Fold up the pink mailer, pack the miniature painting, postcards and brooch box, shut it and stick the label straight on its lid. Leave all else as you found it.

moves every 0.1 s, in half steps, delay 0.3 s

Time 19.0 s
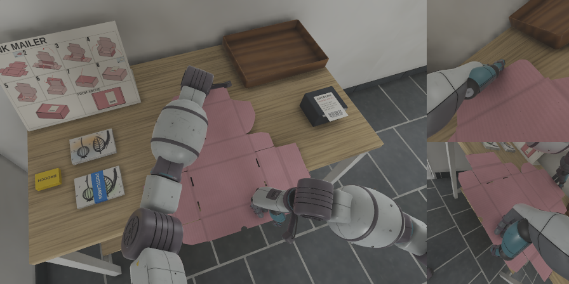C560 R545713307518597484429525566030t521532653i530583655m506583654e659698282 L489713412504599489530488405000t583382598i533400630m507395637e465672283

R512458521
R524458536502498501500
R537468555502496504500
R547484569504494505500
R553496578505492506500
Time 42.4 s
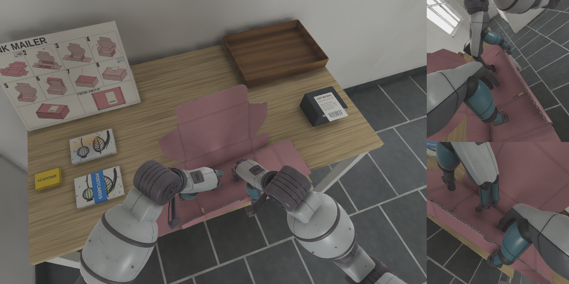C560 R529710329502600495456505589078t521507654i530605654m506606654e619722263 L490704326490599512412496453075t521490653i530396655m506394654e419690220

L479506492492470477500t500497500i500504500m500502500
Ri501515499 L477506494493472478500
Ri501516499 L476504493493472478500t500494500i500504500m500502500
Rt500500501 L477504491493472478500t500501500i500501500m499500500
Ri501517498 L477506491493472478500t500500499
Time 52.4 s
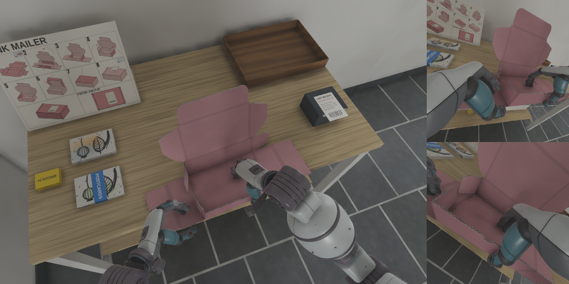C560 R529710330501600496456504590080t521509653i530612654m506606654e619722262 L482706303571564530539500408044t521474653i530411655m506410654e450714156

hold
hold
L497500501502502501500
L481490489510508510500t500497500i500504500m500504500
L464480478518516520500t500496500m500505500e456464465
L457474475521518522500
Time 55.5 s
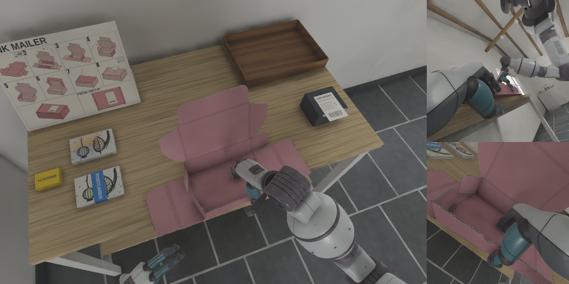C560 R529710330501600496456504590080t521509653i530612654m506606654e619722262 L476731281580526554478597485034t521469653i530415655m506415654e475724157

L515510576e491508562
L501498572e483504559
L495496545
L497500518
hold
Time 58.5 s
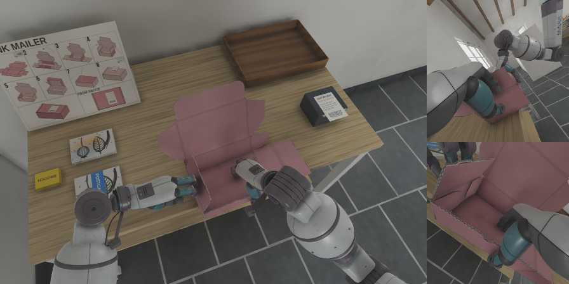C560 R529710330501600496456504590080t521508653i530612654m506606654e619722262 L483692320553581525424558471033t521469653i530417654m506415654e429705200

L512528508494498530500i501493501m500501500
L510526507491496530500i501495501
L512524508488496531500
L512526508488496531500
L510530510488496531500
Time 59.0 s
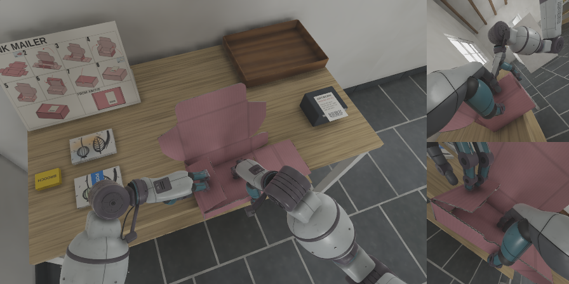C560 R529710330501600496456504590080t521509653i530612654m506606654e619722262 L489694322537589525415544470035t521469653i530415654m505414655e425701206

L509528508487496530500i500497502
L504526508491498520500i499498502
hold
hold
L498534506
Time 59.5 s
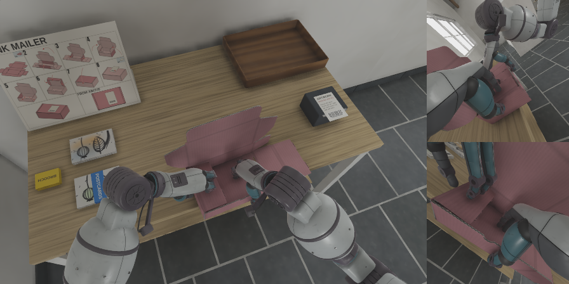C560 R529710329501600496456504590081t521509653i530613654m506607654e619722262 L491695323513598517408519464034t521469653i530415654m505414655e422695215

L498530506498498503500
L495512504503500492500
L493494500507502483500
L494494501506502487500
L501508503502500501500
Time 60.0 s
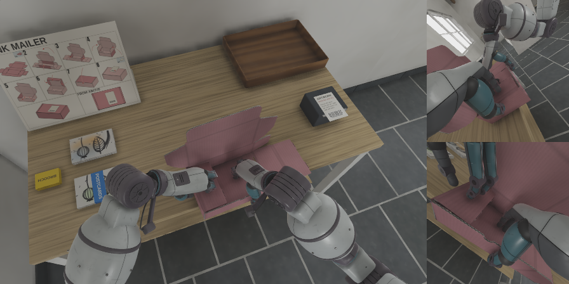C560 R529710330501600496456504590080t521509653i530613654m506607654e619722262 L491695323515597517409520465034t521469653i529415655m505414655e422696213

L508524506493498517500i501500500
L511530505489496526500i501501499
L507520507494496520500
L502510504497498508500i500502499m501500500
hold
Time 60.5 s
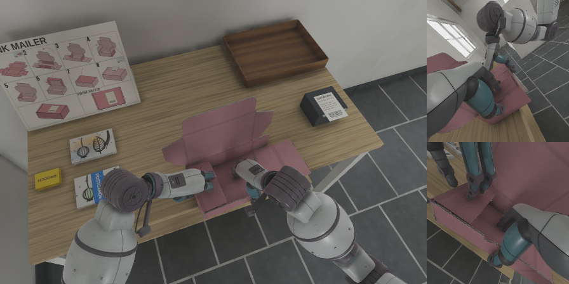C560 R529710330501600496456504590080t521509653i530612654m506606654e619722262 L491697323515597517409520465036t521469653i530412656m505414655e422696214

hold
Li500502500
Lm500501500
L499514504496500509500i500503499
L502528508488498524500
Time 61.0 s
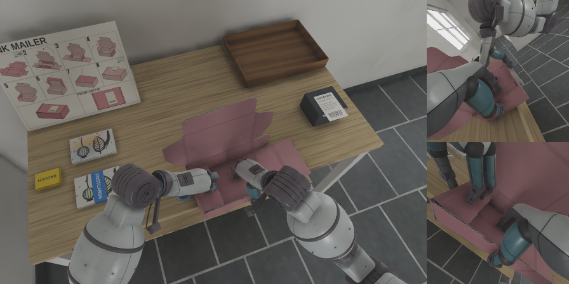C560 R529710330501600496456504590080t521509653i530612654m506606654e619722262 L491698323509598516408514463035t521469653i530413655m506414655e422695215

L506534512486496531500
L506536512486496534500m500501500
L506534512485496536500
L508532510485496536500i500499501
L505522506490498525500t500497500i500498501m500504500
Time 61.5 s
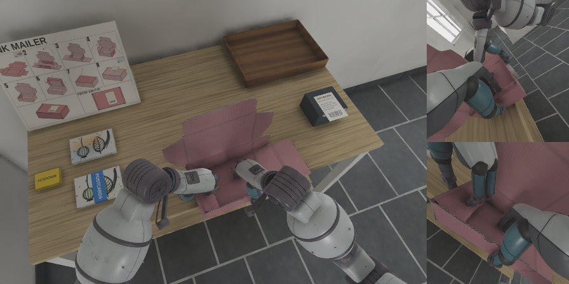C560 R529710330501600496456504590080t521509653i530612654m506606654e619722262 L492703324492599508408496461034t521469653i530415654m506415655e422692224

L501510503495500511500t500496500m500501500
L496504499
L494502501500500500500t501495499i500505499m500503499
L493502500
L491502499i500506499
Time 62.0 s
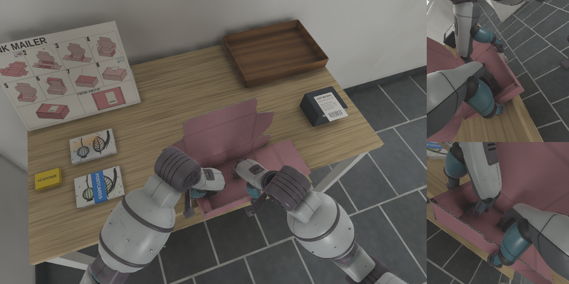C560 R529710330501600496456504590080t521509653i530612654m506606654e619722262 L492708324470595499412472461032t521467653i530414655m506416655e424689233

L488504499m500504499
L487504498t500498500
L485504497
L485504497498500499500
L484504499499500497500
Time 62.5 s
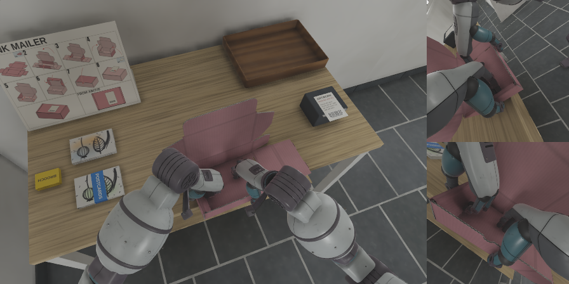C560 R529710330501600496456504590080t521509653i530612654m506606654e619722262 L491707324471596499412473461028t522463652i530415655m506415655e423689232

L486502500501500496500
hold
L488504499
hold
R498502503500500500500 L498502503500500500500
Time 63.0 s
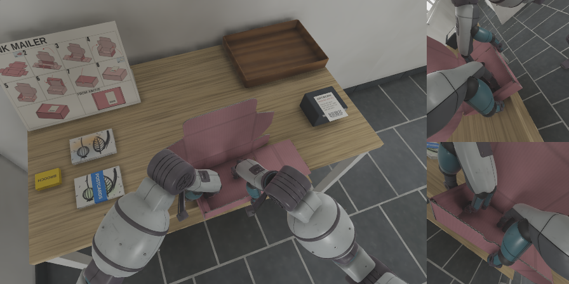C560 R529710330501600496456504590080t522509653i530612654m506606654e619722262 L490707323474597501411476461030t522462652i530412655m506412656e422689230

hold
Lt500498499i500505499m500504499
Lt500495499i500504499
Lt500494499
R501508498495500497500 L499500497i500505499m500502500
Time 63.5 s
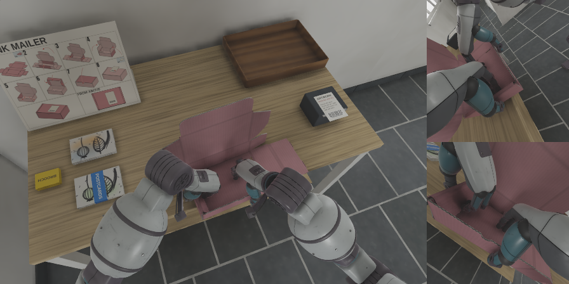C560 R528710330500600497456502590078t521509653i530606655m506608655e619723262 L489707323474597501411477461025t522463653i530417654m506418654e422689229

R506520495488500492500 L496498495501500496500t501493498i499506499m500503499
R509528494484500491500 L495496494502500494500t501492498i499507499m500504499
R508530496487500491500i499498500 L493496495502500494500t501491498i500508499m500505499
L494498498502500494500t501492498i500510498
L496498499502500494500t501492498i500511497m501507498
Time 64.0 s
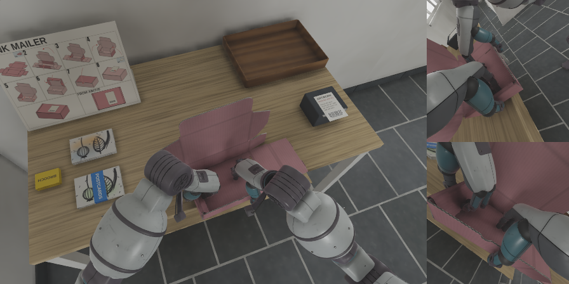C560 R529709330502600494455506589080t521509653i531609655m506610654e618722263 L489707323476597501411479461023t522461652i530417655m505418655e422690228

L496498499501500496500
Rt500499500i499499500 Lt501491497i500512496
Lt501490497m500507498
L496498502500500500500t501489497i500512497
Lt501488496m500507497
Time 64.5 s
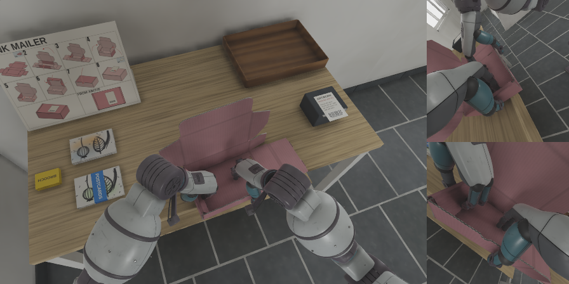C560 R529710330502600495455506589080t521509653i531609654m506611654e619722263 L489706322481598503410484460020t522459652i530418655m506418655e421690225

Rt500499500 Li500512497m500507497
Lt502485495i500515496m500509497
Rt500499500i499498501 L497496501500500500500
Rm499496501 L496496499501500498500t502484495
Ri498497501 L496494499t502483495i499514496m501508498
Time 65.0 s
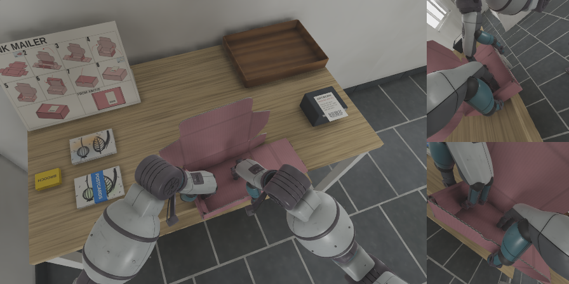C560 R529710330502600495455506589082t521508653i531610654m506611654e619722263 L489706322482598504409485460018t522458652i530419654m505420654e421690225

Rm499495501 L497492501499502497500t502483494i499514495
Rm499495501 L497492501t502483494i499515495m501509497
Rm499495501 L499492502501500498500t502482493i500515495m500508497
Rm499495501 Lm500508497
Rm499494501 L501494503t502482493i500513496
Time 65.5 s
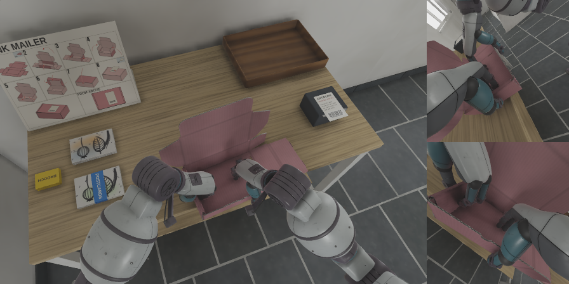C560 R529710330502600495455506589082t521508653i530609655m506611654e619722263 L488706322484599504409487461009t522454651i529424653m506424654e420690223

Lt502480493i500514496m500507498
Ri498497500 Lt502479491i500515495
L501498503501500498500t502477491i499516494m501509497
Rm499493501 L502506504502500494500t502476490i499518493m501510496
L505514503502500494500t502475489
R507530497i499497501 L507520505499500502500t502473488i500518493
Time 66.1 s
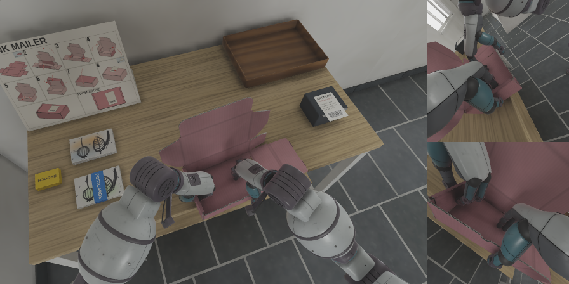C560 R529710330502600495455506589082t521507653i530609655m506610654e619722263 L488706322485599505409488461004t523452651i530427654m505427654e420690222

Rm500492502 L508526506495500511500
L507534507493500514500t503471487i499518493m500509496
L507540507491498516500t503471488i499518493m500510496
Ri499496500m500491501 L505544506490498518500
L504544505490498515500
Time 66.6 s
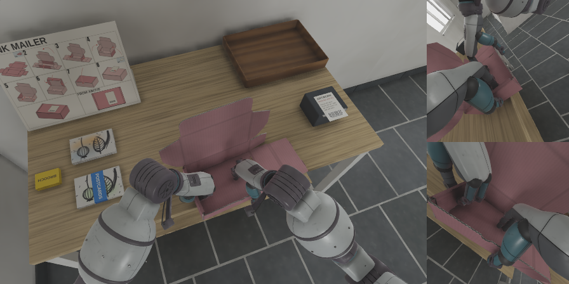C560 R529709329503600495455506589082t521507653i529609655m505611655e619722263 L488706322483598505409486460003t522454652i530430653m506430653e421690224

Ri499496500m500490501 L501540503493500510500
Rm500490501
hold
Rm500490501
R506526499m500489500 L496526502498500496500
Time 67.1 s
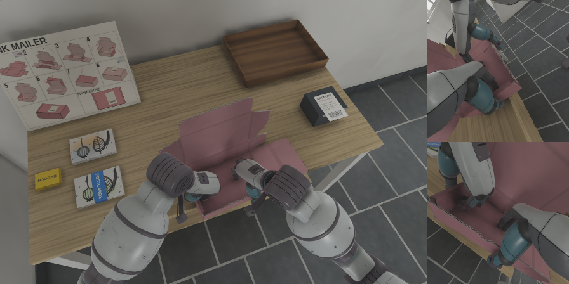C560 R529709329503600495455505589082t521507653i530608655m506610655e619722263 L489709322472596501412475460003t521457653i530434652m506434651e422690229

R506512499i500497500 L496520499503502485500
R503498499m499490500 L494514498506504477500
R502484501m499501500 L495508497508504474500
R500476500492502497500m500507500 L497504498507504476500
R502484494497506498500i500502500m500508500 L499506497505506486500
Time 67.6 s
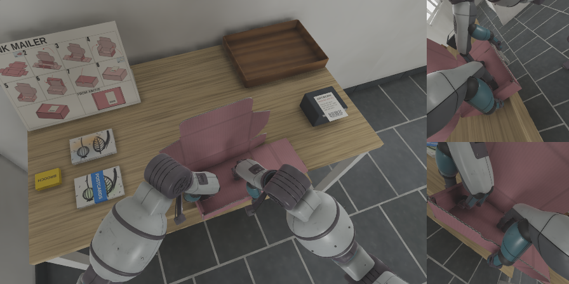C560 R529709329504600493455508589077t521507653i530610655m506600655e618722265 L489709322479598503410482461003t521457653i530433652m506433652e421691224

R502496487498510499500i500503500m500506500 L502508497501508496500i499517492
R503500485498510499500 L502508497498510499500
R503500485498508499500 L501508496500510500500
R501502484500510500500 L501508496500510500500
R502502487500508500500 L501508496497510501500
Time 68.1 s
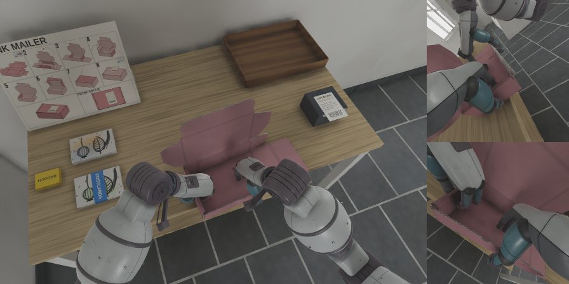C560 R530706327505599489460512591079t521508653i529607655m506608655e614722266 L489708322493599509406496465003t522455653i529431653m506432653e420692219

R500502493 L501508496497506501500
L501508498
R500502500
hold
hold
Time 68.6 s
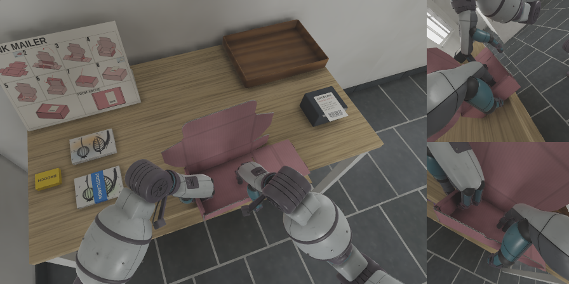C560 R530706324504599489466512593080t521508653i530608655m505608655e613723264 L489708322494599509404497471003t522455652i528431653m505432653e420692219

Lt503471487
R501502498
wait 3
R508506479503498499500
R515512457504494501500
R522514447502492501500
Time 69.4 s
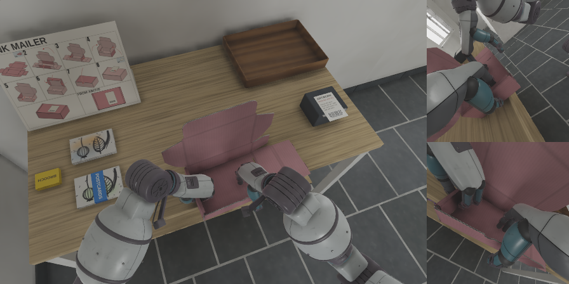C560 R530706324504599489466512593080t521508653i530608655m505608655e613723264 L489708322494599509404497471003t522455652i528431653m505432653e420692219

R523512450500492500500
R516508460
R508504471 Lt502471488i501519491m501508496
R502500490499498502500
R497500508
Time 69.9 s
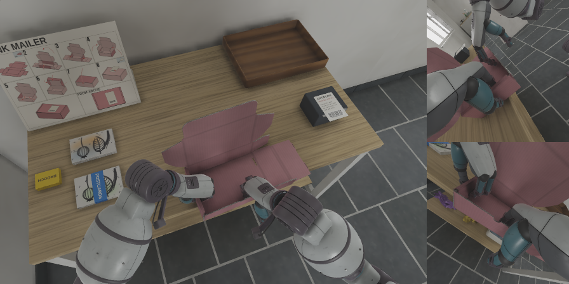C560 R535708312505600491460510591080t521508653i530608655m505608655e622725254 L489708322494599509404497471003t522455652i528431653m505432653e420692219

R490500535498498499500
R482498558498496499500
R478494567500496500500
R478496563e482486546
R488506542500498500500e496492527
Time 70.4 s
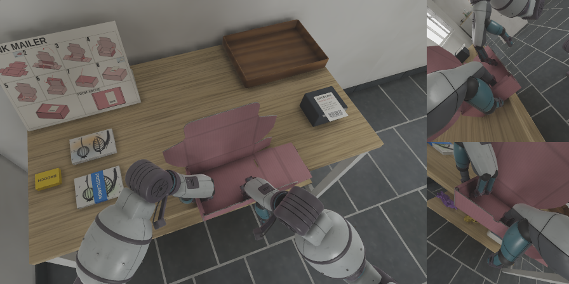C560 R534708317505599490458511590080t521508653i530608655m505608655e620724258 L489708322494599509404497471003t522455652i531431653m506432653e420692219

R495518521
R498526506
R499530502
R500530500i501503500
Ri501505500m501503500
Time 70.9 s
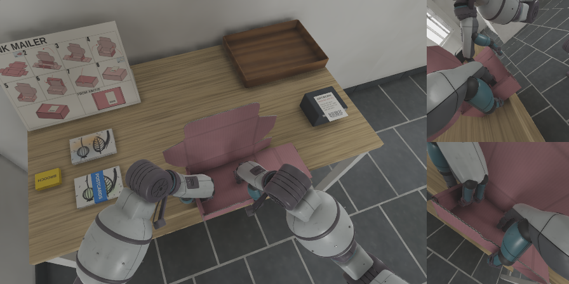C560 R530709327504600491457510590079t521508653i529606655m505607654e618722264 L489708322494599509404497471003t522455652i531431653m506432653e420692219

R501528498
Ri501506500m501504500
Ri501507500 Lt501478492i499514494m500506497
R500526500i501507501m500504501 L498506499498498499500t500492498i499505498m500502499
Ri501508501m500504501 L497506498499494497500t500501500i500499500m500499500
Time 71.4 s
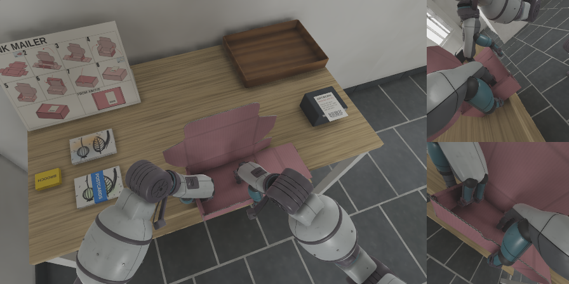C560 R530710327502600494457506590078t521508653i530605654m506607654e620723261 L489708322494599510404497471003t522455652i531431653m506432652e420692219

Rm500505501 L494506498499494497500
Ri501509500 L494504498499494497500t501501500i501499500
Ri501510500m499504501 L493504500499494497500t501501500m500500499
L493498500499494497500t500503499i500498499m500499499
Ri501511500 L494468498498496499500t500507500i500493500m500493500
